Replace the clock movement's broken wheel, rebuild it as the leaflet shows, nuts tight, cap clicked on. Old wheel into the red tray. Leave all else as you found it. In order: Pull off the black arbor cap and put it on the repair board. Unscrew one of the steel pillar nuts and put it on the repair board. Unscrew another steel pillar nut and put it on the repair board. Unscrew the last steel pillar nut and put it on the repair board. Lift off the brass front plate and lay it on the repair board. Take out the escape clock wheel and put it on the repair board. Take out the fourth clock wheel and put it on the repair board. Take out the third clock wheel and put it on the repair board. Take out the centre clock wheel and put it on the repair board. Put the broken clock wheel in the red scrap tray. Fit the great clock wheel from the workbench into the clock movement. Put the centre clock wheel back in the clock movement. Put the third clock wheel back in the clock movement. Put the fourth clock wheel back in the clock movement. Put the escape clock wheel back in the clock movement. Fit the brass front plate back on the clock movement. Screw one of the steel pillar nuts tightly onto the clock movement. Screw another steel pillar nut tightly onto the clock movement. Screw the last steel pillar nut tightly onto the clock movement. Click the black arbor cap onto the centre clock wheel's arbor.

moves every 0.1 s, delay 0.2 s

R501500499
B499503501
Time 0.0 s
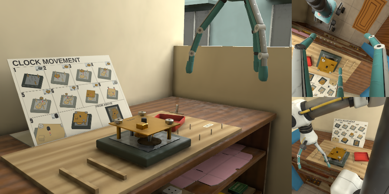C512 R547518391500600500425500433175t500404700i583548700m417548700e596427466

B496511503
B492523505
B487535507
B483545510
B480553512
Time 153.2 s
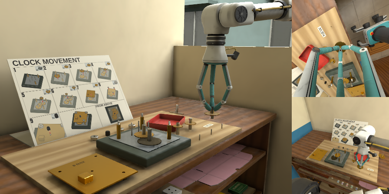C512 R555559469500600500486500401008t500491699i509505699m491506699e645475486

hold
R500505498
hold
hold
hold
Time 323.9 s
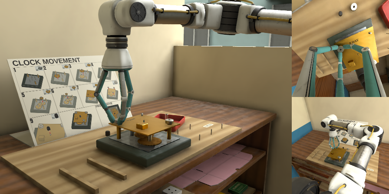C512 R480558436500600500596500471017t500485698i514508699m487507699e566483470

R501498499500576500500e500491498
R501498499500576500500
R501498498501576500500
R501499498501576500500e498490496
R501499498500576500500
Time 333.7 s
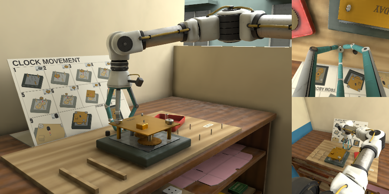C512 R478577475500600500411500455020t500485699i515508699m486509699e569489473

R500498499i493496498m509494497
R500495499
R500491499500499500500t500506498e500496499
R501485498500495500500i492496498e500492499
R501478498500480500500e500490499
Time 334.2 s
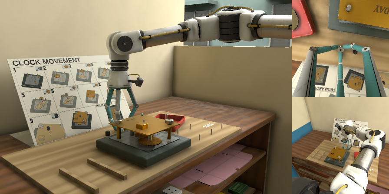C512 R478576475500600500411500455020t500485699i515508699m486509699e569488473

R501471498500463500500e501488499
R501467498500450500500
R501465498500444500500
R503465496500443500500
R506466494500443499500e505490501
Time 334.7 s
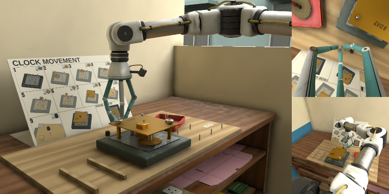C512 R478567475500600500436500423020t500485699i514508699m486509699e570483473

R510468491500444499500e509490503
R513471488500445499500e510489504
R516476485500446500500e514492507
R519482482500446500500e517496509
R522488480500445500500e518498510
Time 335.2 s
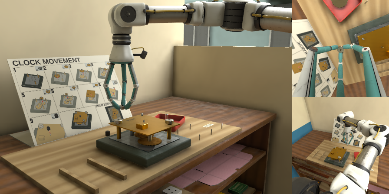C512 R481554472500600500509500400020t500485699i514508699m486509699e574479475

R525493478500444499500e520502511
R526497477500443499500e520503511
R526501476500443499500e520506511
R523505478499446500500e518507510
R520508481499453500500i492497497
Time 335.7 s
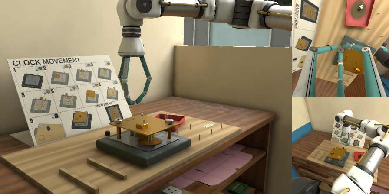C512 R490550464500600501577500436020t500485699i514508699m486509699e582479479

R513510487499468499500
R507511493500483499500
hold
R501504498500498500500
hold
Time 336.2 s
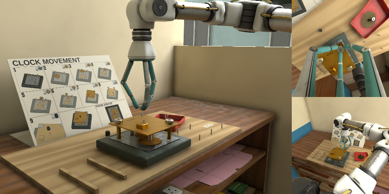C512 R497554459500600500598500482020t500485699i514509699m486509699e586482481

hold
hold
hold
R499501499
R499502499
R499503499
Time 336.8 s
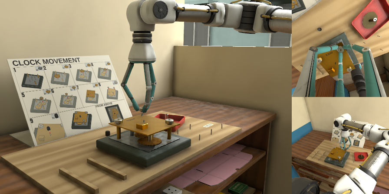C512 R497555459500600500599500483020t500485699i514509699m486509699e586482482

R499503499
R499504499
R499504499
R500504498t500505499m510495497
R500503498
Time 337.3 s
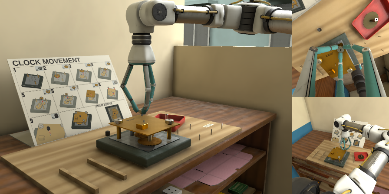C512 R496556459500600500599500483020t500485699i514509699m486509699e585483482

hold
R500501499
hold
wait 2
R500500499501516500500
R500500499501534500500e502497500
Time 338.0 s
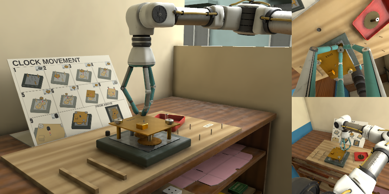C512 R496557459500600500599500483020t500485699i514509699m486509700e585483482

R500500499501553500500
R500500498500564500500e501493499
R500500498500570500500
R500500498500573500500
R500500498500573500500e500494499
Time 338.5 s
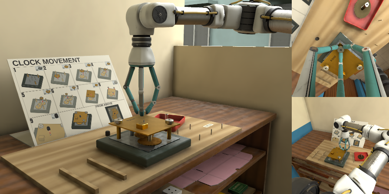C512 R496557459500600500574500432020t500485699i515508699m487510699e586481481

R500500498500573500500m509493496
R500500498500573500500e500490498
R500500498500573500500
R500499498500574500500i490499497m507493497
R500500498500574500500e499493498
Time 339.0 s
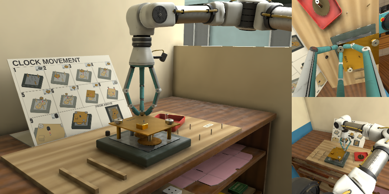C512 R497557459500600500480500402020t500485699i516508699m488509699e586478481

R500499499500574500500
R500499499500573500500
R500500499500573500500e501491498
R500499499500573500500
R499499499500573500500
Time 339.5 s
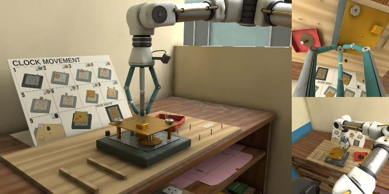C512 R497557459500600500406500466020t500484700i515508699m487508699e586475480

R499500499501574500500e500490497
R499500499501574500500
R500499499501574500500e499488496
R500499498500573500500i493497498
R500499498500573501500e501488496
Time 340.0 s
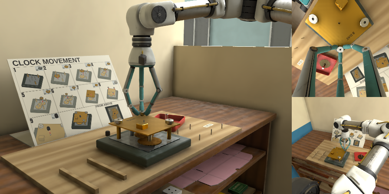C512 R497557459500600500423500564019t500483700i513510698m487508699e585470478

R500499498500573501500i495495499
R500499498500573501500e499487495
R500500498500573500500t500508497i495494498m507494497
R500500498500570500500
R499499498500551500500e497491495
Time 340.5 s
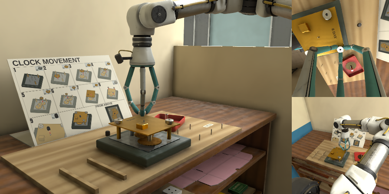C512 R497557459500600500514500599019t500484700i513510699m487509699e585465476

Rt500506498i496494498m507492497
hold
R500499499
hold
hold
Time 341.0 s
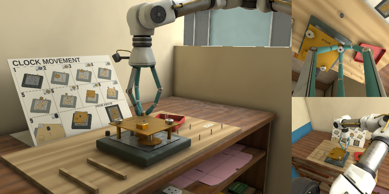C512 R497558459500600500564500577019t500484699i514510699m487509699e584462475

Rt500504499i498497499m503496499
R499499498501498500500t500501500i500501500m500501500
R499499498500496500500t500499500i501501500m499501500
R499500498500492500500t500498500i502501500m499501500
R500500499500482500500t500497500i502500500m498500500
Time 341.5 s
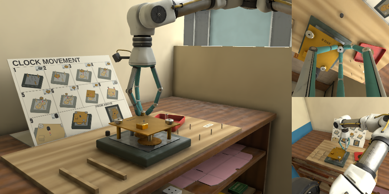C512 R497557459500600500563500578022t500483699i514511699m486510699e584462475

R501500499500469500500t500497500i503501500m498500500
R501499499500452500500i502501500e502510505
R500499499500439500500t500498500i501500500m498501500
R500499499501430500500i501499500
R500500499501427500500m498500500e501514505
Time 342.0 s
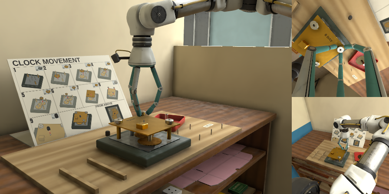C512 R497557459500600500520500598028t500480699i517512699m483511699e585465476

R501500499500425500500
R500499499500425500500i501500500
R500499498500425500500e501514505
R500500499500425500500
R500499498500425500500
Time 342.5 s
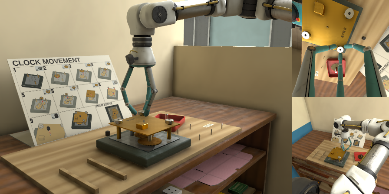C512 R497558459500600500426500567030t500479699i519511699m482511699e586471479

R501499498500425500500e501512504
R500499499501425500500
R500499499501425500500e499509502
R500499499501425500500
R500499499500425500500e499510502
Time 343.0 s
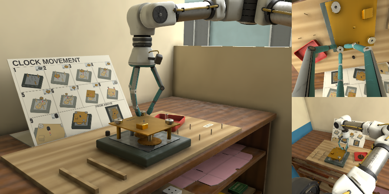C512 R497558459500600500405500469030t500479699i519511699m482511699e586475480

R500500499500425500500
R500500499500425499500e500510502
R500499498501424500500
R500499498501424500500e498508501
R500499498501424500500
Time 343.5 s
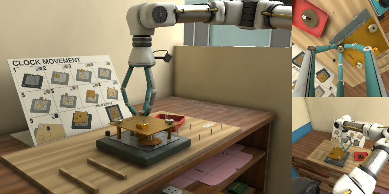C512 R497557459500600500480500402030t500479699i519511699m481511699e586479481

R500499499500425500500e499507501
R500500498500425500500
R500500498500425500500
R501499498500425500500e499508501
R501499499500429500500
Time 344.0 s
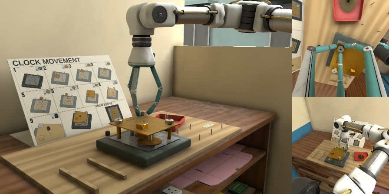C512 R496558459500600500576500435030t500479699i519511699m481511699e586482482

R500499499500448500500
hold
hold
hold
hold
